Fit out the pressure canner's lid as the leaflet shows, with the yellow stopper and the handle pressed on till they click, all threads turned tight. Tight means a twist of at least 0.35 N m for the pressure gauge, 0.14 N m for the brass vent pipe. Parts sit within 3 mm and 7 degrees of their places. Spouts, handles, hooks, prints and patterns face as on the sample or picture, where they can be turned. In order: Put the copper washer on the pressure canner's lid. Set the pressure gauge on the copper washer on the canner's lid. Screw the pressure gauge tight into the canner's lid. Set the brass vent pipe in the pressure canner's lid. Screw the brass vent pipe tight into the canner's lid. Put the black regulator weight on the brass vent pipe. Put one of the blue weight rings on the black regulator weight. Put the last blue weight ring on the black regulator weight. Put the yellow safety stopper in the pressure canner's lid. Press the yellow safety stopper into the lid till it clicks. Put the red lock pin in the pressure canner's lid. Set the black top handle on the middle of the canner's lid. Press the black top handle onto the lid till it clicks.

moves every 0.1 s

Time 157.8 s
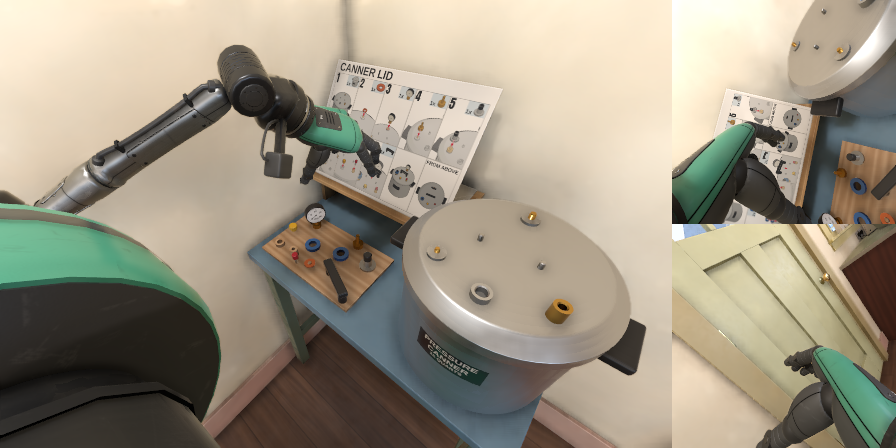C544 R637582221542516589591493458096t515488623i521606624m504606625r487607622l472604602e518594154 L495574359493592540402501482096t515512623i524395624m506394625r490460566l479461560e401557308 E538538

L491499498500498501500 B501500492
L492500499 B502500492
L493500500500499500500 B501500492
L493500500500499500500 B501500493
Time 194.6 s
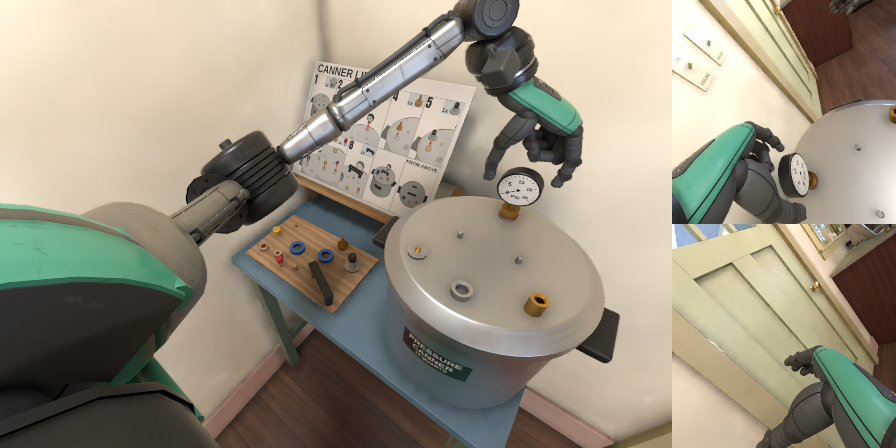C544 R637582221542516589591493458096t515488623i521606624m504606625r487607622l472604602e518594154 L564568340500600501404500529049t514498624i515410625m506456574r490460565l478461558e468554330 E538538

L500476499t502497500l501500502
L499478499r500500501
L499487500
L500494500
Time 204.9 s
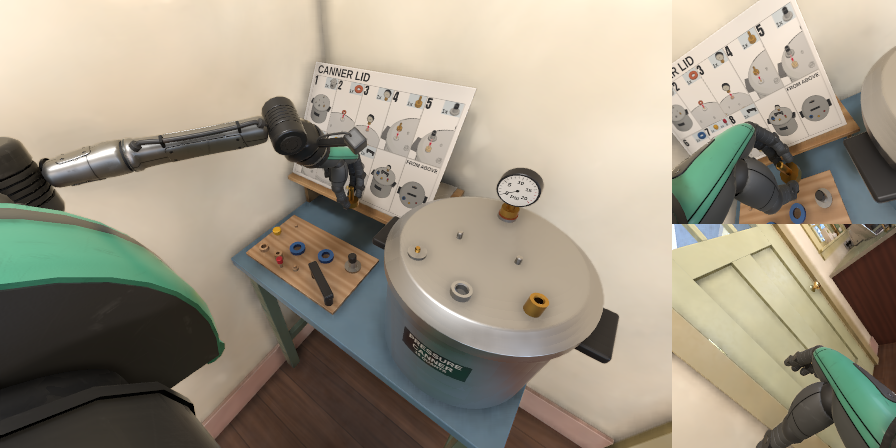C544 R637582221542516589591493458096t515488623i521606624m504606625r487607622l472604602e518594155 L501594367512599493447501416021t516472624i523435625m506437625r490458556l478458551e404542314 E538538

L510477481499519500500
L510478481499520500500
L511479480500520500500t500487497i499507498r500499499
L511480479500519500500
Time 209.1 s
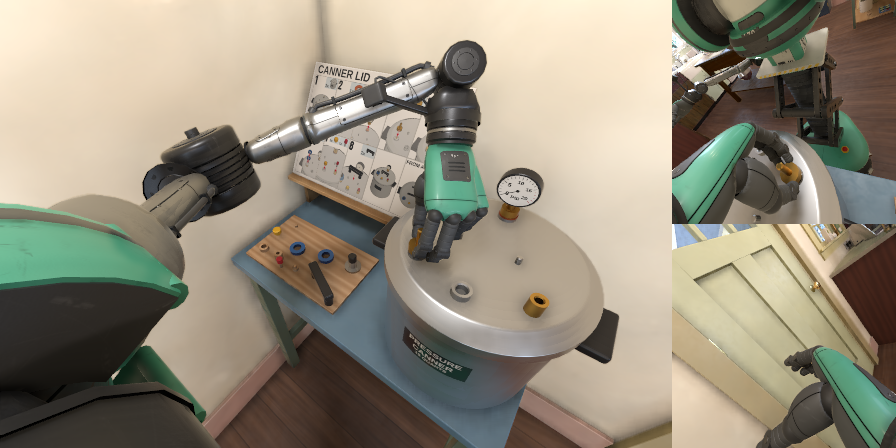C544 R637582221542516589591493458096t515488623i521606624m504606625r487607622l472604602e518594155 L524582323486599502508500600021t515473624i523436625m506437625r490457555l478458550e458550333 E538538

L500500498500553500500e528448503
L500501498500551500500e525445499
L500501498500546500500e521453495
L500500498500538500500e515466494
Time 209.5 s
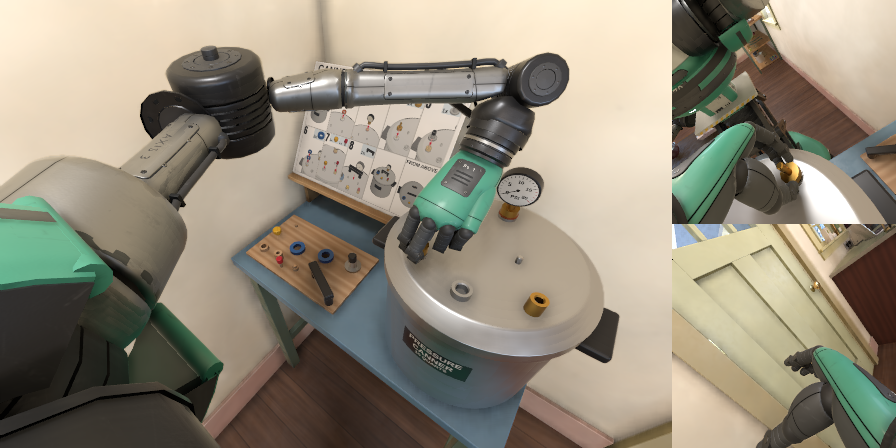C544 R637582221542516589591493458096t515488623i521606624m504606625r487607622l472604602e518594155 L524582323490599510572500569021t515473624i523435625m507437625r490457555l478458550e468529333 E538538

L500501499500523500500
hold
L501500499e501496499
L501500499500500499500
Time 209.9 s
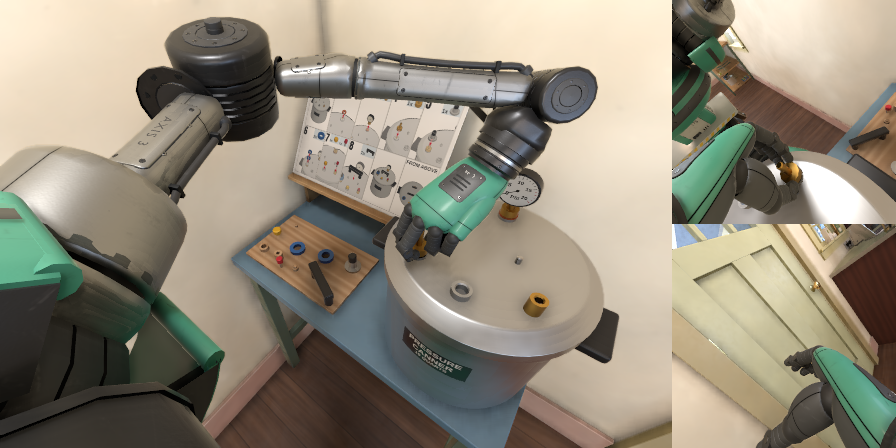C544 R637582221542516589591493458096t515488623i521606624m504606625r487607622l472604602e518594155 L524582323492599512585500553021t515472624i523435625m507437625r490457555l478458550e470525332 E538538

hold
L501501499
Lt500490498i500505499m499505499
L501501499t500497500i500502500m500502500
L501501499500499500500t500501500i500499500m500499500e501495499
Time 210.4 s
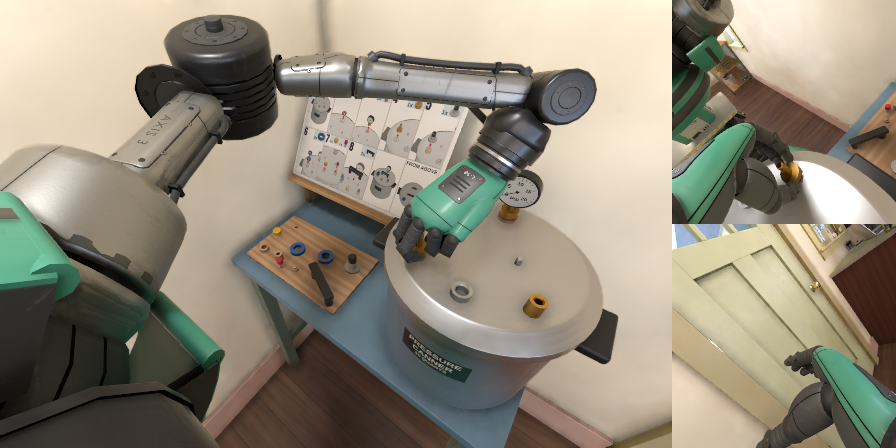C544 R637582221542516589591493458096t515488623i521606624m504606625r487607622l472604602e518594155 L524582323493599512585500553022t515473624i524435625m506436626r490457555l478458550e470524332 E538538

L501501499500498500500t500501500i499499500
L501501500500496500500t499502500i499498500m500498500
L501500500500484500500t499502500i499498500m500497500
L500500501500471499500t500505500i500496500m500493500r500501502l500501501
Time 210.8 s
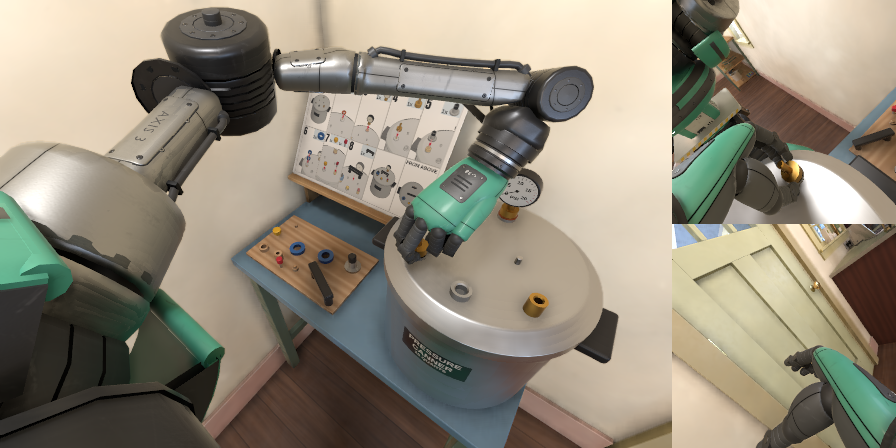C544 R637582221542516589591494458096t515488623i521606624m504606625r487607622l472604602e518594155 L524582323491599511579500561026t515475624i523432626m507434626r490457555l478458550e470523332 E538538

L500500502500459499500t500503500i500496500l501503503e482503504
L500500502500451500500r500501505l500501504
L500499502500448500500r500501504l501502504
L499499502500448500500r500501507l501501505e461501502
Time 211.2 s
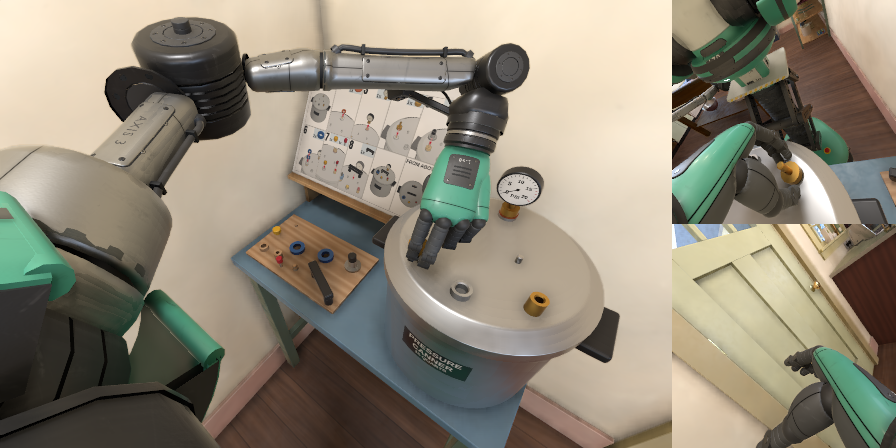C544 R636582221542516589591494458096t515488623i521606624m504606625r487607622l472604602e518594154 L524582323486599504525499597034t515478624i523428626m507428626r490459560l478460554e460525333 E538538

L499500502500448499500l501501504
L499499501500448499500r500501505l500500503
L498500501499448499500r500500502e448501493
L498500502500448499500l500500501
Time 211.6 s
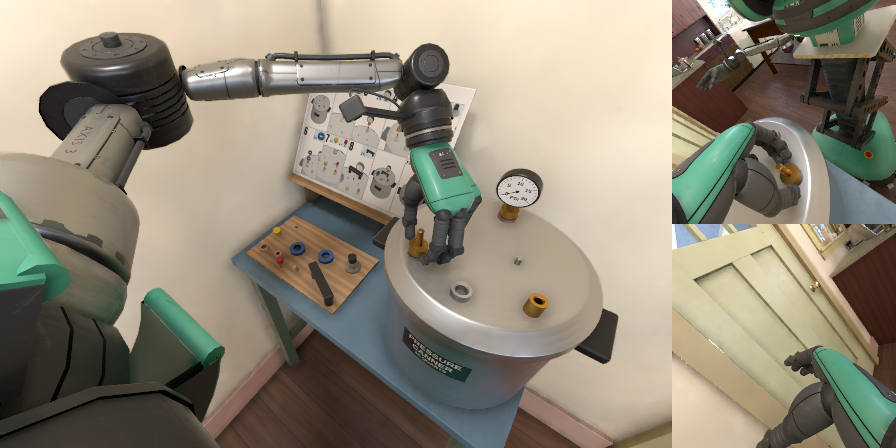C544 R637582221542516589591493458096t515488623i521606624m504606625r487607622l472604602e518594155 L524582323487599494452499588034t515478624i523428626m507428626r490460566l478461558e441526333 E538538

L498500501500448499500
L498500500500448500500
Re500501500 L498499500500448500500l500500501e458501482
L498499500500450499500
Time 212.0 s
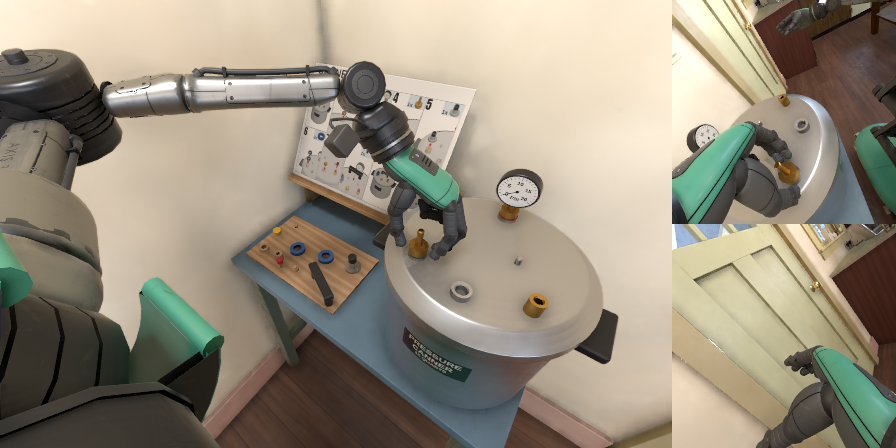C544 R637582221542516589591493458096t515488623i521606624m504606625r487607622l472604602e518594155 L523583324495599487405499532034t515478624i523428626m507428626r490460566l479461559e422527326 E538538

L498499499500452499500
L498499499500453500500
L499500499500454500500
L500500500500454500500e500493499
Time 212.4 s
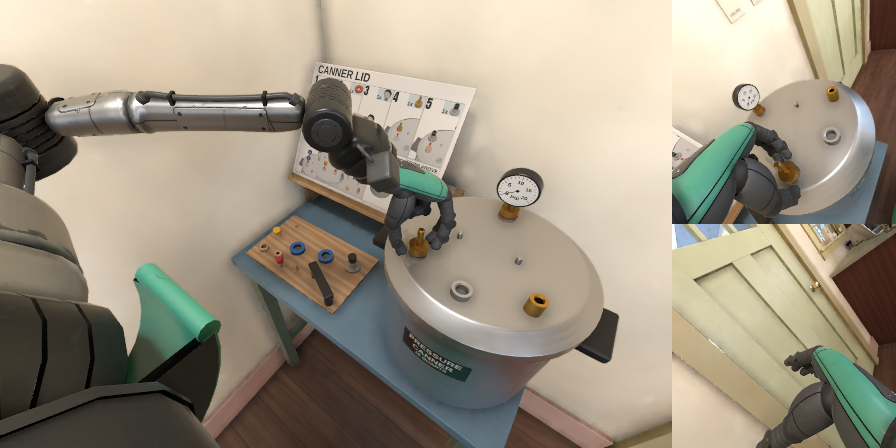C544 R637582221542516589591493458096t515488623i521606624m504606625r487607622l472604602e518594155 L523582323505599487406500466034t515478624i523428626m507428626r490460566l478461560e413528321 E538538

L499500500500453500500
L499499500501451500500
L500499499500448500500e541475517
L500500499500447501500
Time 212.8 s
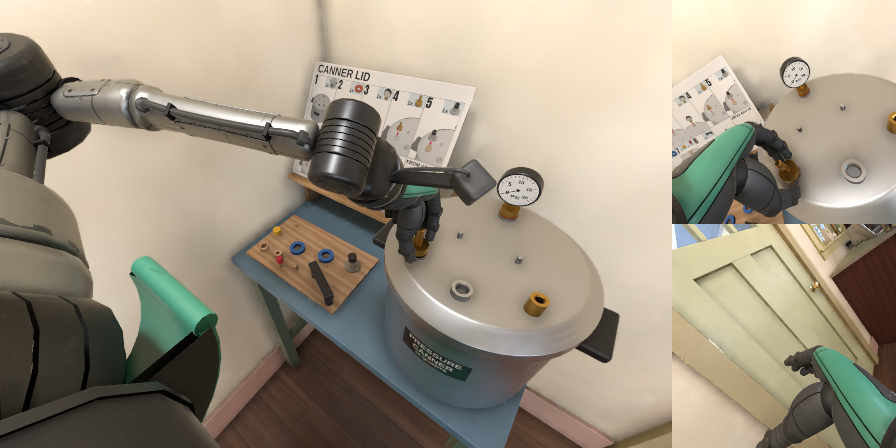C544 R637582221542516589591493458096t515488623i521606624m504606625r487607622l472604602e518594154 L523581323513599492450500413034t515478624i523428626m507428626r490460566l478461560e422521325 E538538

L500500499500447501500
L501500498500447501500e567478513
L501500498500447501500
L501500498500447502500e562487502
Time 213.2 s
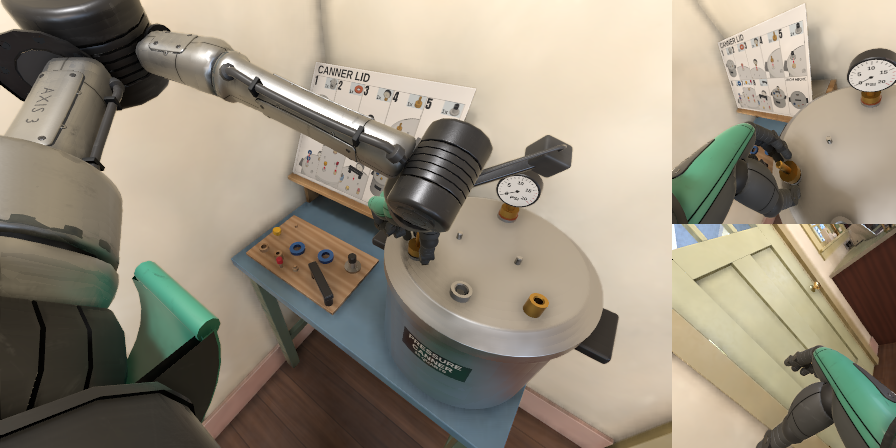C544 R637582221542516589591493458096t515488623i521606624m504606625r487607622l472604602e518594155 L523582323515599503523499403034t515478624i523428626m507428626r490460566l478461560e447513330 E538538

L501501497500451502500e553483495
L501500498500459502500e542476488
L501500498499467501500e534462478
L501499499499480500500e522466479
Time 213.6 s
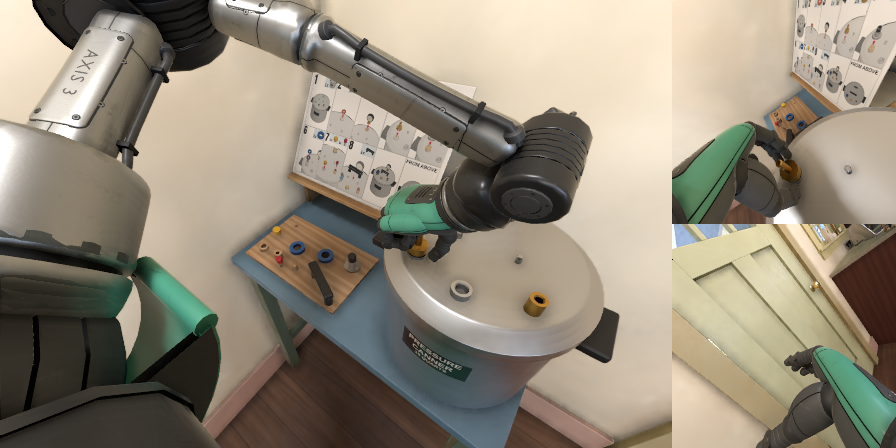C544 R636582221542516589591494458096t515488623i521606624m504606625r487607622l472604602e517594154 L523582322509599510574500433034t515478624i523428626m507428626r490460566l478461560e465502325 E538538

L500498499500492500500
hold
hold
L500499502t500498500i500503500m500503500
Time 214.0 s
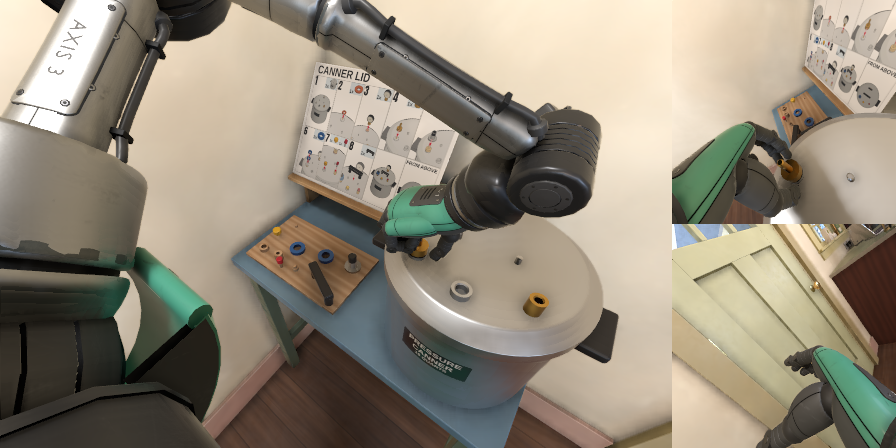C544 R637582221542516589591493458096t515488623i521606624m504606625r487607622l472604602e518594155 L523582322509599511579500439034t515478624i523428626m507428626r490460566l478461560e467498323 E538538

L500499502500501500500t500495500i500506500m500506500
hold
L499500500500502500500t500496500i500506500m500506500
Lt500496500m500506500
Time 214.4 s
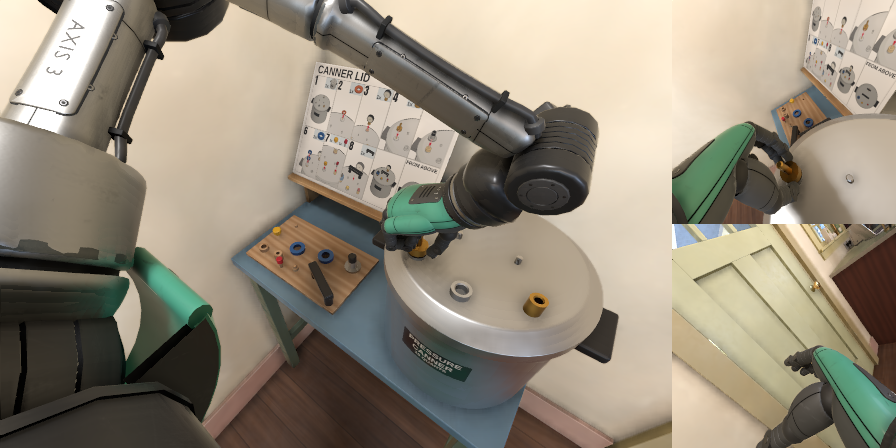C544 R637582221542516589591493458096t515488623i521606624m504606625r487607622l472604602e518594155 L523582323509599511578500438025t515474624i523433626m507434626r490460566l478461560e467498323 E538538

L500499500500502500500t500501500i500501500m500506500
Lt500497499i500503499m499502499
L500500499500504500500t501490497i500506498m499504497r500500498l501499498
L500500500500516500500t501485497i499508498m499505497r500500497
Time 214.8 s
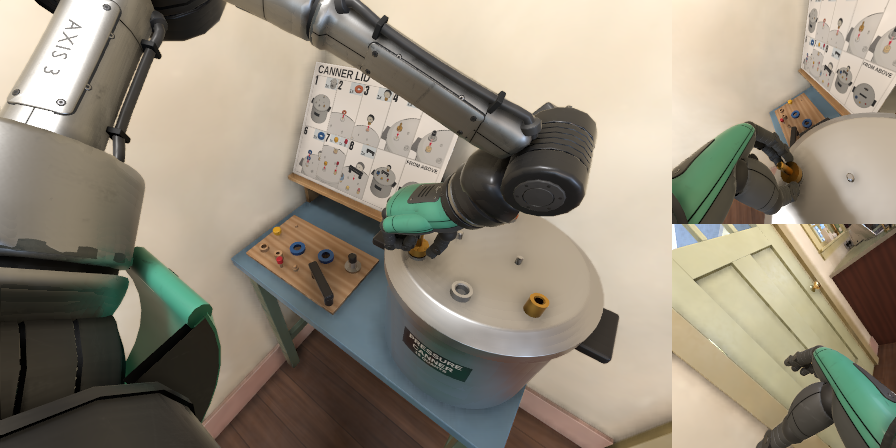C544 R637582221542516589591493458096t515488623i521606624m504606625r487607622l472604602e518594154 L523582323509599510576500435023t515473624i524435626m506436626r490459565l479461559e466498323 E538538

L500500501500530500500t501488497l501499497e478495500
L499499501500543500500r500500497l501500497
L499499501500551500500i499508498r500500497e449512508
L499500502500554500500t501488497i499509497m500506498l500500498e436529511
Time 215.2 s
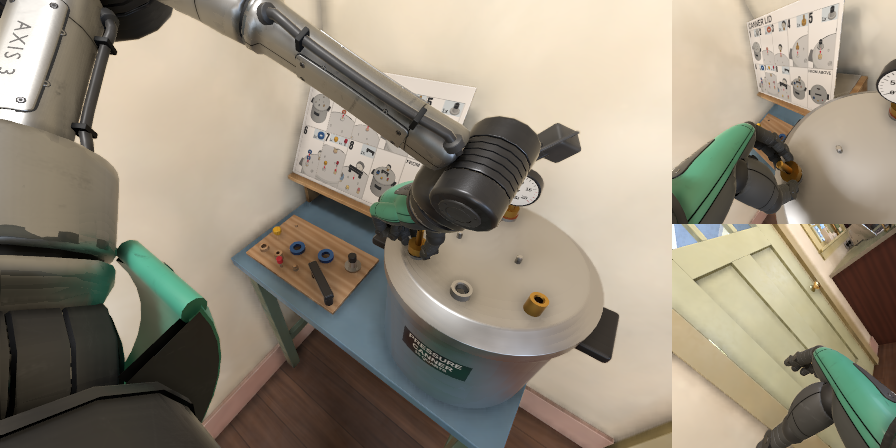C544 R637582221542516589591494458096t515488623i521606624m504606625r487607622l472604602e518594155 L523582323513599503529500404021t515472624i524434626m506436625r491460562l479460556e452499325 E538538

L500500501500554499500t501487496i499511497m500507497r500500497l500500498e429543508
L500500501500554499500t501485496m500508497l500500498e428551500
L500499501500554500500r499500497l500500498e435550491
L501500501500553500500t502485496i498511497l500499498
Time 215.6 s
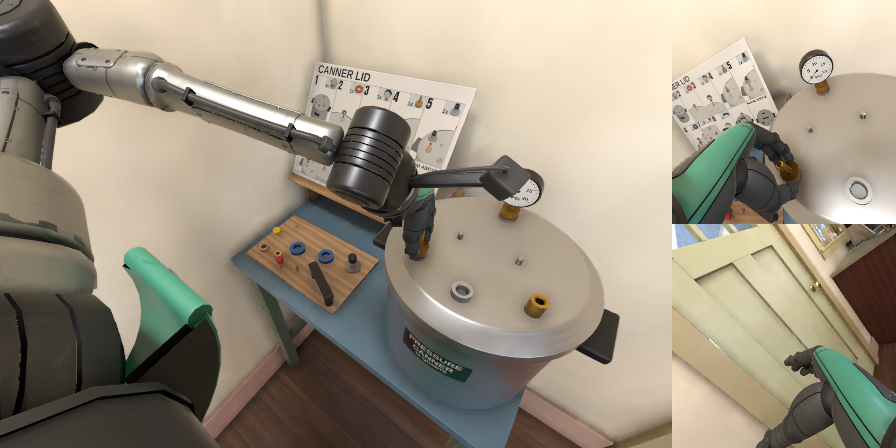C544 R637582221542516589591493458096t515488623i521606624m504606625r487607622l472604602e518594154 L523582323511599493453499412021t514471624i524435626m506436625r491460559l479460553e424517325 E538538

L501500500500551500500r499499498
L501500500500548500500
L501500500499546499500l500499499
L501500499499544500500
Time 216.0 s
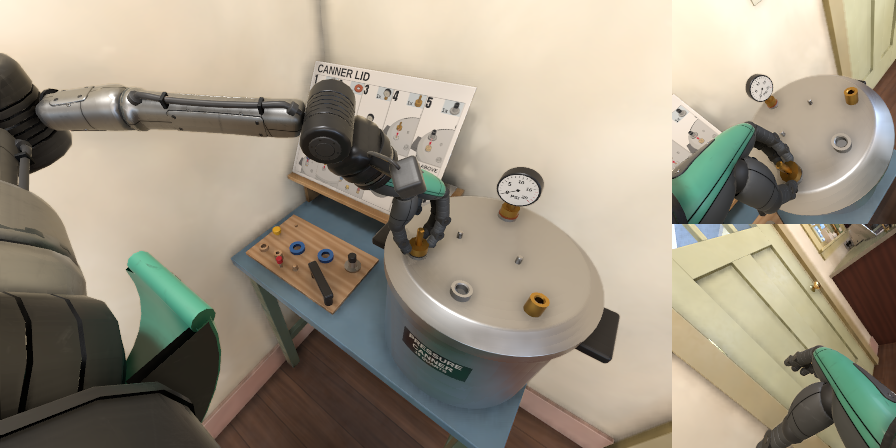C544 R636582221542516589591493458096t515488623i521606624m504606625r487607622l472604602e518594154 L523582324504599488407499462020t514471624i524435626m506436625r490459557l478459552e413526321 E538538

L501500499499544500500t503485496r500499499l500499499e510505508
L501500499499546500500
L501500498498549500500
L501500498499553501500r500498499
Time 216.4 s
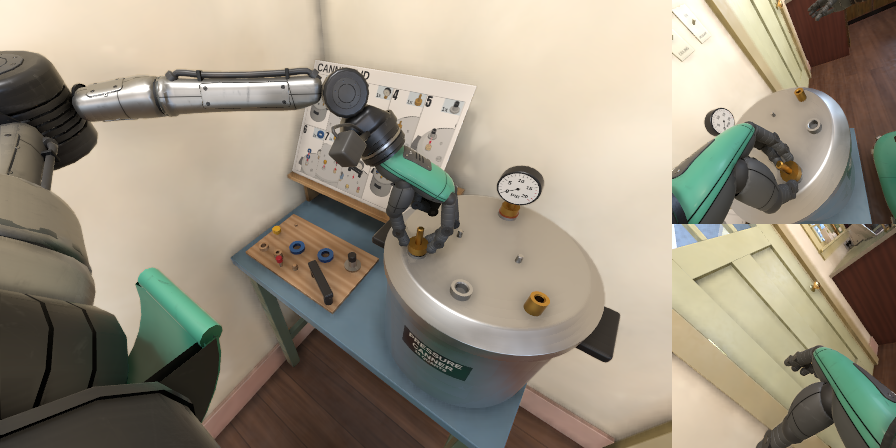C544 R636582221542516589591493458096t515488623i521606624m504606625r487607622l472604602e517594154 L523581324496599488404499526020t515471624i524434626m506436625r490458556l478458551e420526325 E538538

L501500497499555501500
L500500497499556501500
L500500497498555501500e554497514
L499500497499555501500
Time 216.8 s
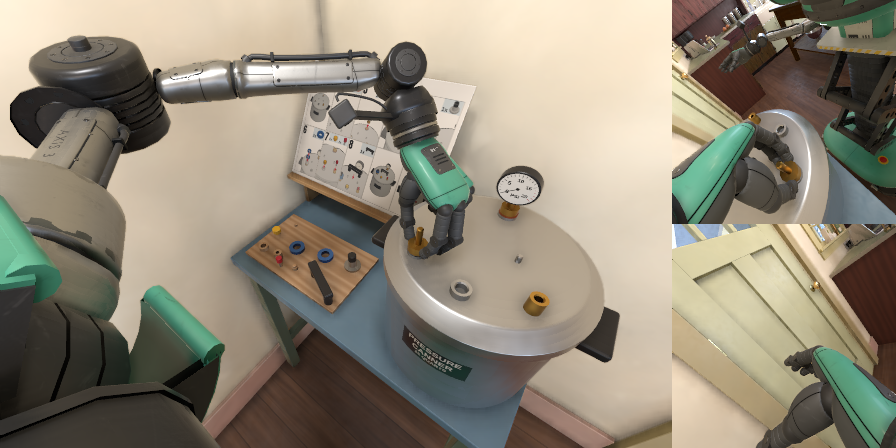C544 R636582221542516589591494458096t515488623i521606624m504606625r487607622l472604602e517594154 L524582324488599494450499587020t514471624i524435626m506436625r490457555l478458551e440526332 E538538

L499499497499555501500
L499500497500555501500e550496502
L498500497500555501500e545491498
L498499497500554501500
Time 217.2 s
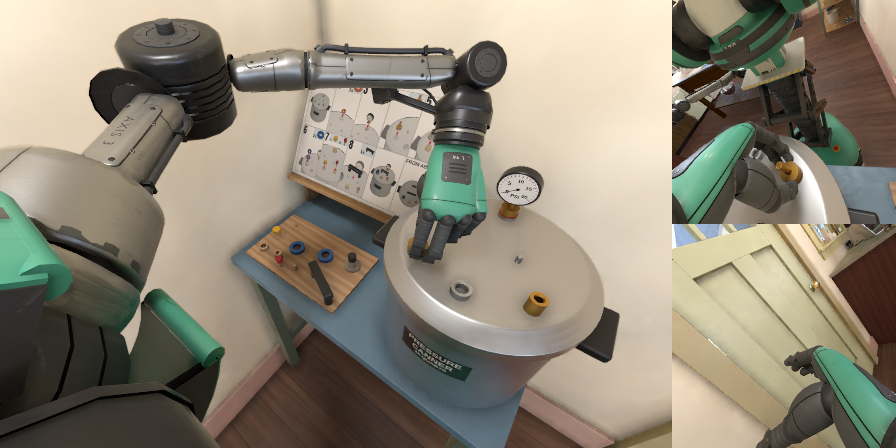C544 R636582221542516589591494458096t515488623i521606624m504606625r487607622l472604602e517594154 L524582323487599504527499596020t514472624i524435626m506437625r490457555l478458551e459524333 E538538

L498499498500549501500e531488494
L498499498500541501500e524479492
L498499499500525500500t503485496i499509497m500505498
L499499500500510500500t503487496m500504498
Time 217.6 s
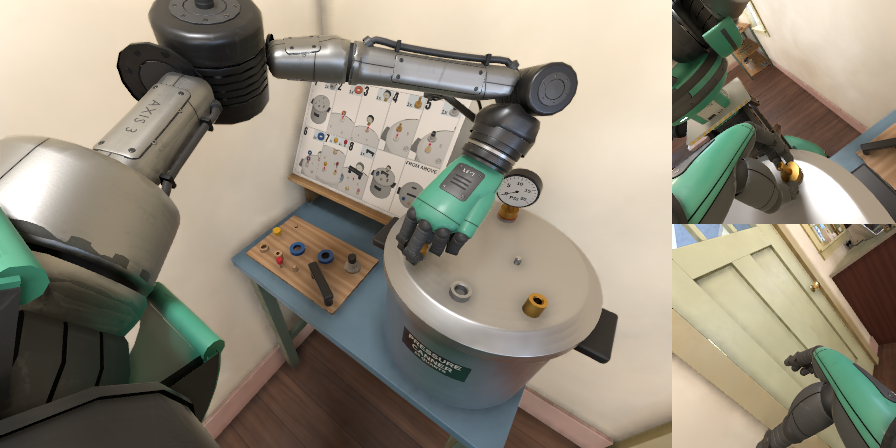C544 R637582221542516589591494458096t515488623i521606624m504606625r487607622l472604602e517594155 L524583323491599511575500566021t515473624i524436626m506438625r490457555l478458551e469519331 E538538

Lt502485496m500505498
Lt503483495i498510497
L499499500t502486496i499508497m500505498
Lt501495499i500503499m500502499
L499499500500498500500t500501500i500499500m500499500
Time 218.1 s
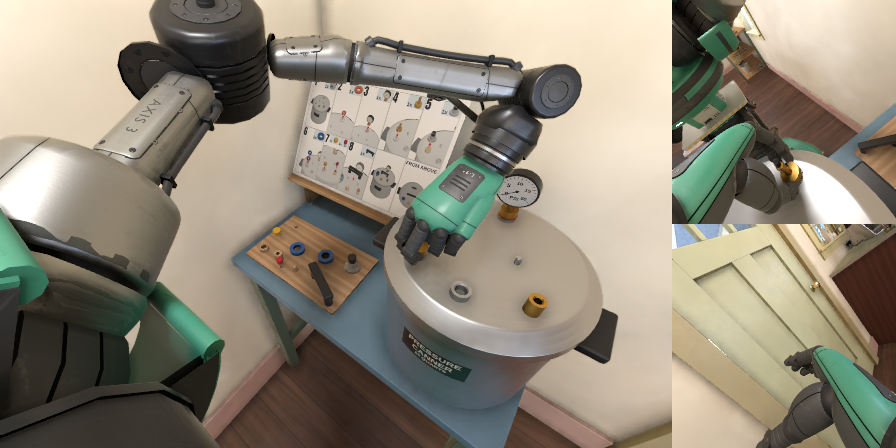C544 R637582221542516589591494458096t515488623i521606624m504606625r487607622l472604602e517594155 L524583323491599511576500565021t515473624i524435625m506438625r490457555l478458551e469519331 E538538

Lt500501500i500499500
L499499500500496500500t501502500i500498500m500498500
L500499501500484500500t501502500i500497500m500497500e495499501
L501500501500470500500t501504500i500494500m500493500r500501501l500500501
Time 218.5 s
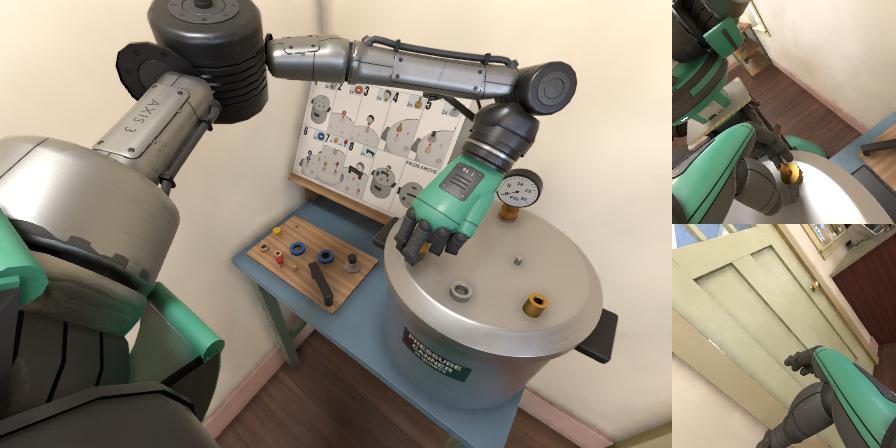C544 R637582221542516589591493458096t515488623i521606624m504606625r487607622l472604602e518594155 L524582323490599510569500572026t514476624i524433625m506435625r490457555l478458551e468519331 E538538

L501500501500457500500t501504500m500493500r500502504l501502503e480502504
L500500502500450500500t500502500l501503504
L499499502500446499500r500502506l500501503e461503504
L499499502500445499500r500500504l500501502
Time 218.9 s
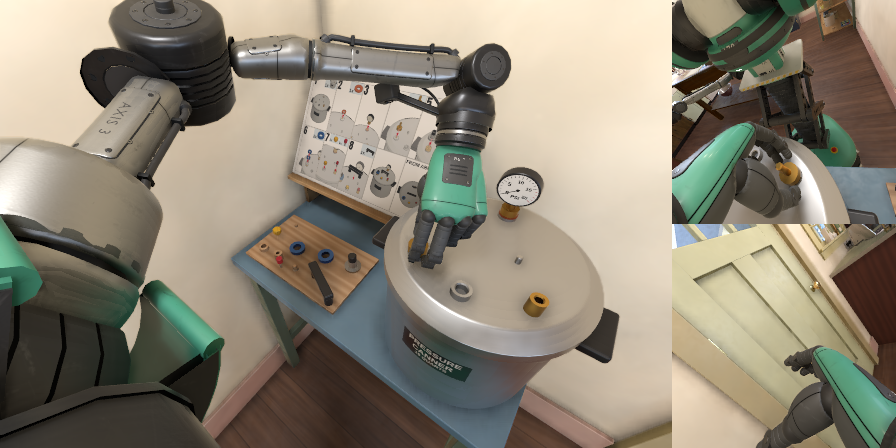C544 R637582221542516589591494458096t515488623i521606624m504606625r487607622l472604602e518594154 L524582323485599502509499600035t515479624i524428625m506428625r490459560l478460555e457520333 E538538

Re499500500 L499499502500445499500r500500503l500500502e450501497
L499500501500445499500r500500502
L499500501500445500500r500500502l501500502e446501489
L498500501500445500500r500500502
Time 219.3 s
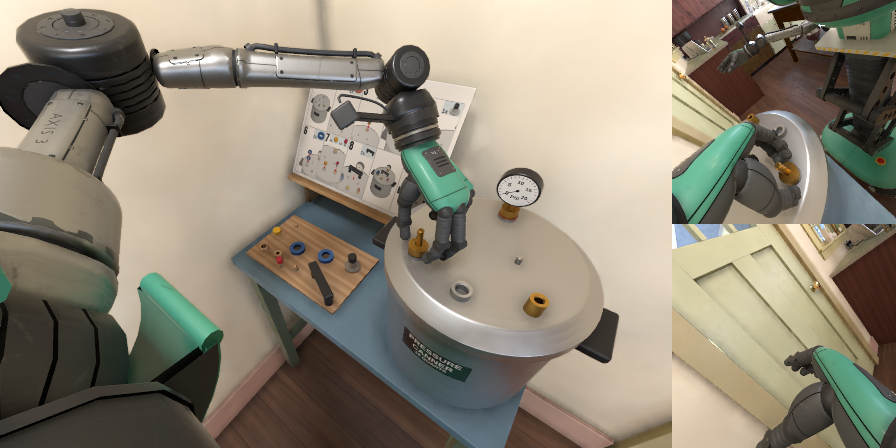C544 R637582221542516589591493458096t515488623i521606624m504606625r487607622l472604602e518594154 L523583324488599491435499576035t515479624i524428625m506428625r490459563l478461557e436521331 E538538

L498499501500446499500r500500502l500500502e451501482
L498500500501447499500l500500502
L499499499501451499500
L499499499500455499500r500501501
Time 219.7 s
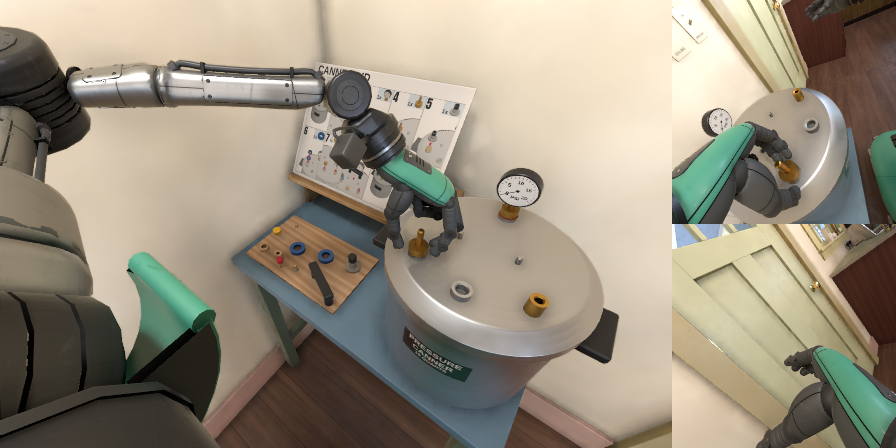C544 R637582221542516589591493458096t515488623i521606624m504606625r487607622l472604602e518594155 L523582324498599487401499511035t515479624i524428625m506428625r490459565l478461559e418522324 E538538

L499499499500457500500e482511491
L499500499500457500500e489515496
L499500500500456500500e497514501
L499499501500453500500
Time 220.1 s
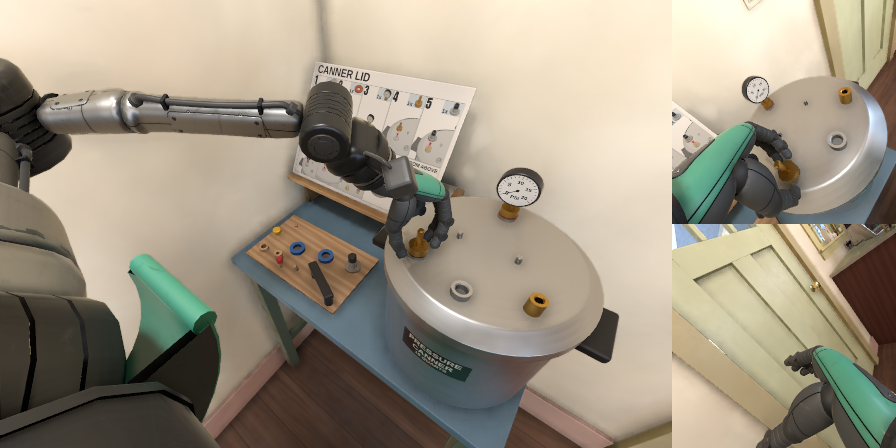C544 R637582221542516589591493458096t515488623i521606624m504606625r487607622l472604602e518594155 L523582323506599487412499452035t515479624i524428625m506428625r490460566l478461559e413527321 E538538

L500500500500451500500
L501499499501449500500
L500499499501447501500
L500500499500445501500
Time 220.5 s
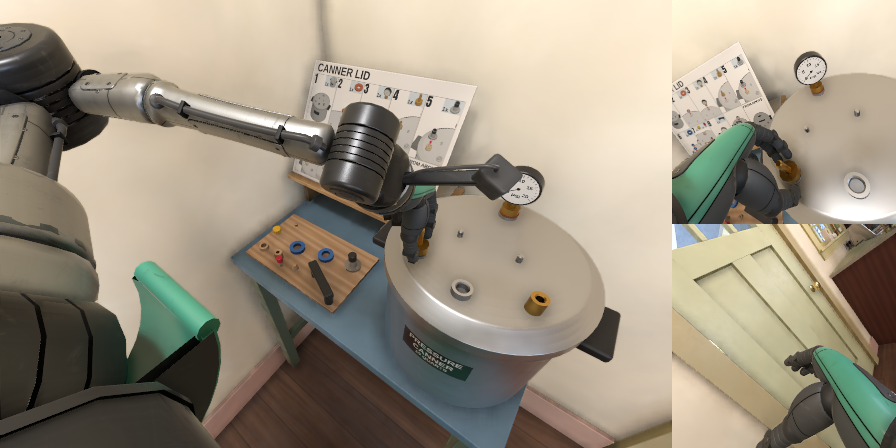C544 R636581221542516589591493458096t515488623i521606624m504606625r487607622l472604602e518594155 L523581323513599495466499406035t515479624i524428625m506428625r490460566l478461559e427521327 E538538

L501500499500444501500
L501500499500444501500e569486509
L501500498500445502500e564482501
L501500497500452502500e553475493
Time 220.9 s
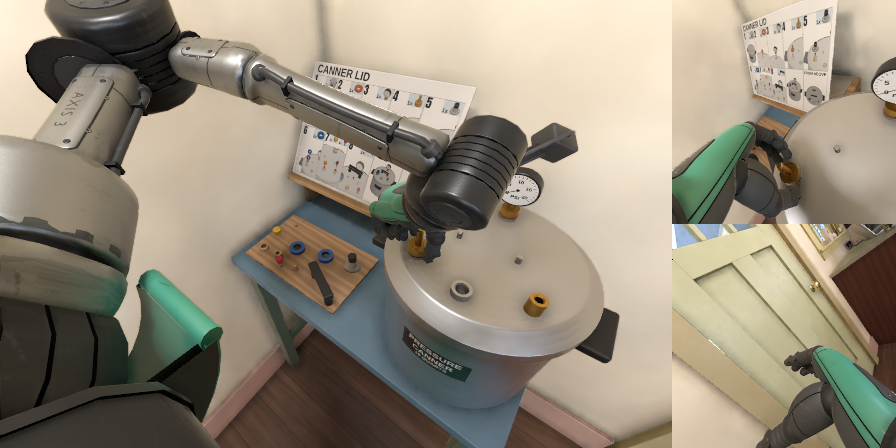C544 R637582221542516589591493458096t515488623i521606624m504606625r487607622l472604602e518594155 L523582323514599505543499410035t515479624i524428625m506428625r490460566l478461559e453515331 E538538

L501500498500462502500e540475489
L501500499500471502500e530467483
L500499500500480501500e523461478
L500498500500489500500
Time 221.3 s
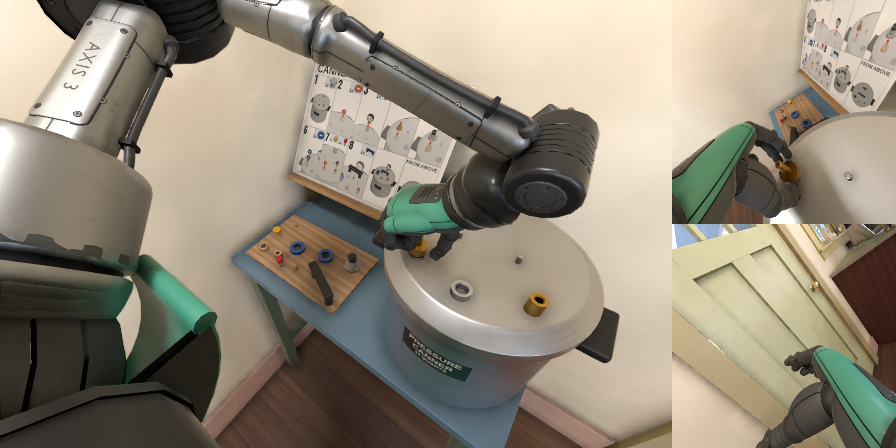C544 R636582221542516589591494458096t515488623i521606624m504606625r487607622l472604602e518594155 L523582323508599511578500437035t515479624i524428625m506428625r490460566l478461559e466501324 E538538

L500498500
hold
hold
L500500500500501500500t500495500i500505500m501505500
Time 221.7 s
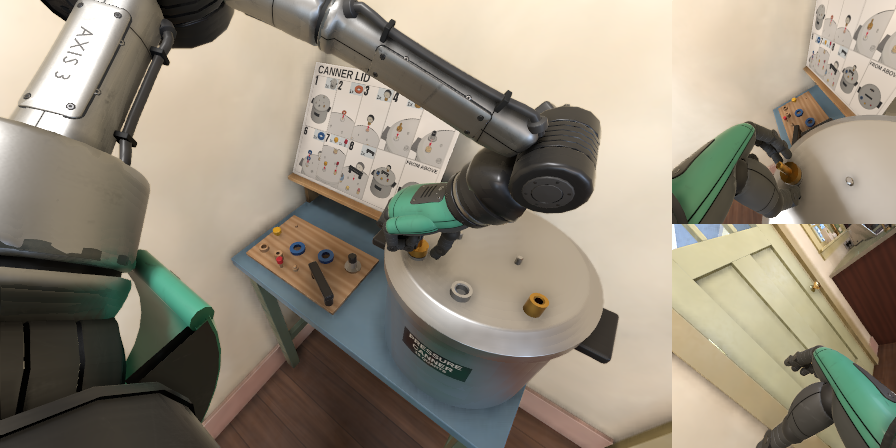C544 R637582221542516589591493458096t515488623i521606624m504606625r487607622l472604602e518594155 L523582323508599511580500440035t515479624i524428625m506428625r490460566l478461559e467500324 E538538

L500500499500502500500
Lt500495500i500505500
L500500499500501500500t500496500i500505500m500505500
L500500500500502500500t500496500i500501500m500505500
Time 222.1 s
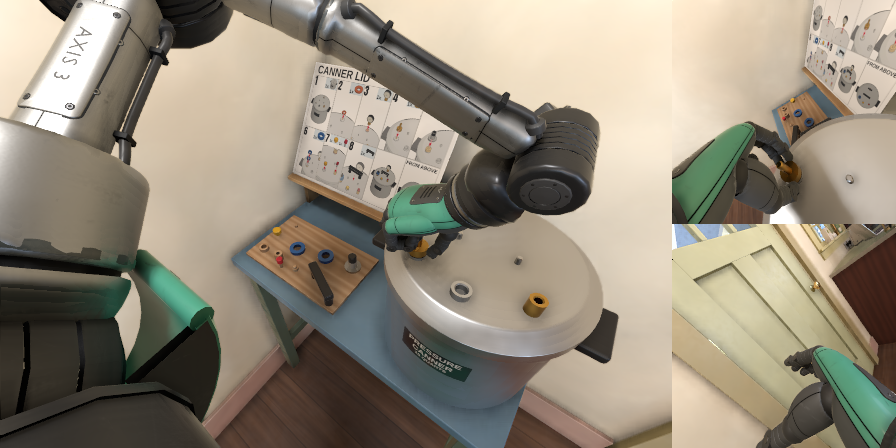C544 R637582221542516589591493458096t515488623i521606624m504606625r487607622l472604602e518594155 L523582323508599511579500439025t515474624i524433626m507434625r490460566l478461559e467500324 E538538

Lt500496500m500505500
L500499500500501500500t500497499i499503499m500501499
L500500500500504500500t500491497i499507498m499503498r500499498l501500499e498496498
L500500500500517500500t501488496i499508498m499505497r500500497l501500497
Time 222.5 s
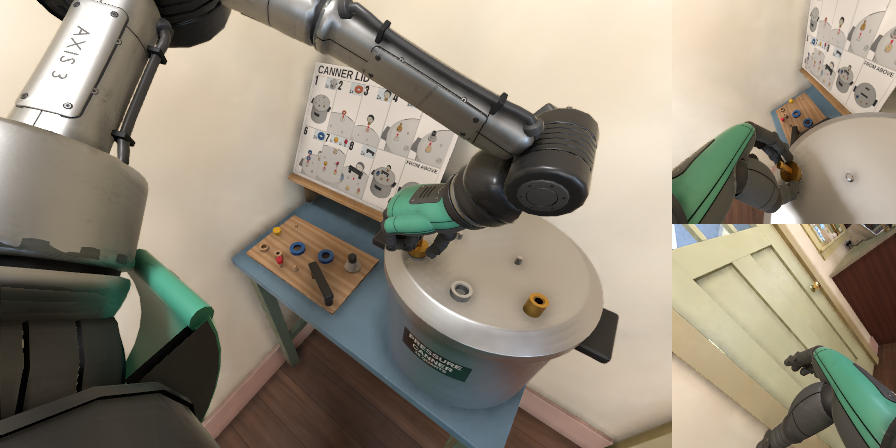C544 R637582221542516589591493458096t515488623i521606624m504606625r487607622l472604602e518594155 L523582323509599510577500436023t515472624i524434625m506435625r490460566l479461559e466499323 E538538

L499499501500531500500
L498499501500543500500r500500497e464498502
L499500501500550500500t501488497i499508498m500506498r500500497l500500498e450509507
L499499501500554500500t501486496i499509498m500506498l500500498e437524509
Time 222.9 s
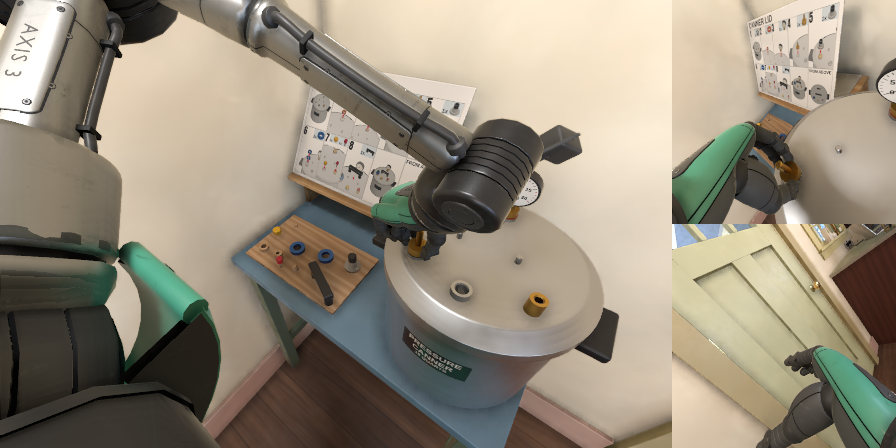C544 R637582221542516589591494458096t515488623i521606624m504606625r487607622l472604602e518594155 L523582323512599504530500405021t515471624i524434625m506436625r490460562l479461556e453499325 E538538

L499499501500555499500t501484496m500507498r500500497l500499498e427540507
L500500501500555499500r500500497l501499498e427550500
L500500501500554500500i498510497l500499498
L500500501500552500500t502485496m500508497r500499497l500499498
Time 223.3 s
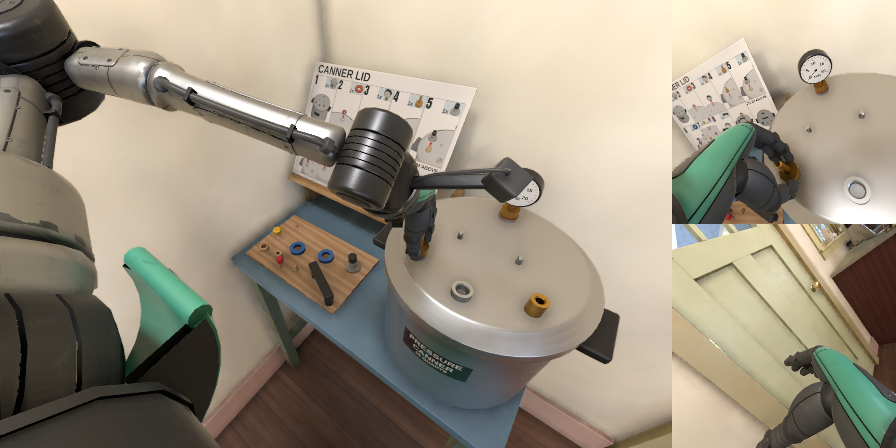C544 R637582221542516589591493458096t515488623i521606624m504606625r487607622l472604602e518594154 L523582323511599493453499412020t514471624i524434626m506435625r490460559l479460553e424517325 E538538

L501500501500549500500
L501500501499547500500
L501500500499545500500r499499499l500499499
L501500500499544499500e498509501
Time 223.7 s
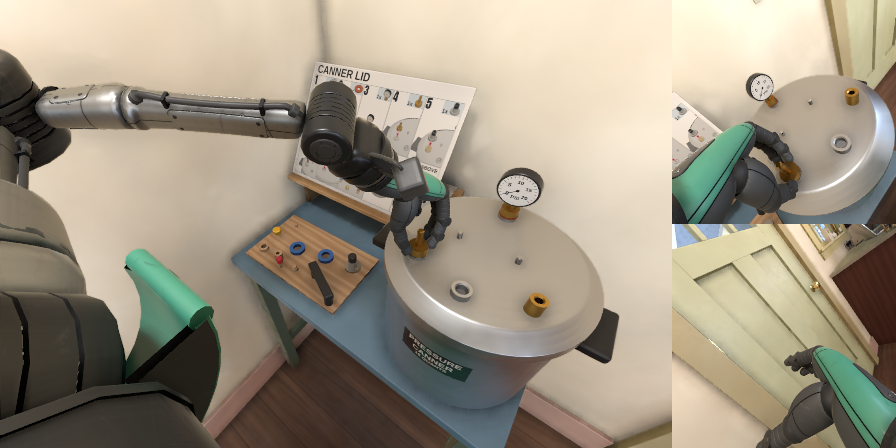C544 R637582221542516589591493458096t515488623i521606624m504606625r487607622l472604602e518594154 L523582323504599488408499461021t514471624i524435625m506436625r490459557l478459552e414525321 E538538

L501500500499545499500
L501500499500546500500r500498499e516506512
L501500499500549500500
L501500499500553500500
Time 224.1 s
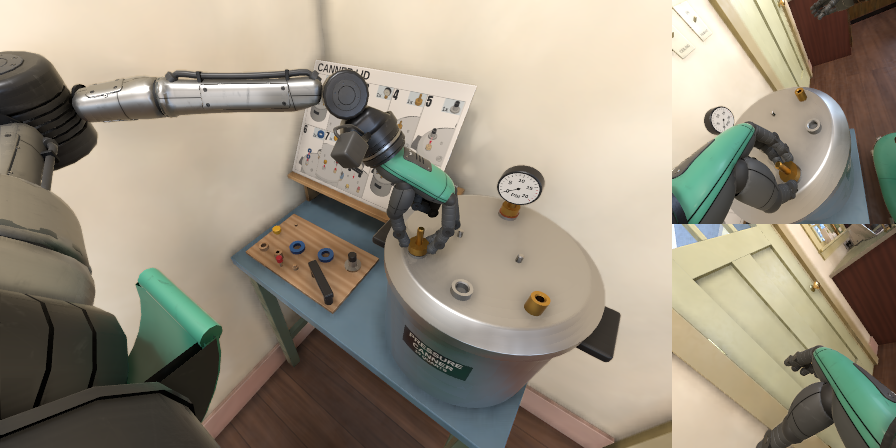C544 R636581220542516589591494458096t515488623i521606624m504606625r487607622l472604602e518594154 L523581324496599487403499525021t514471624i524435625m506436625r490457556l478458551e420526325 E538538

L501500498500555500500
L501500498500555500500
L501500498499555500500e552498514
L500500497499556500500
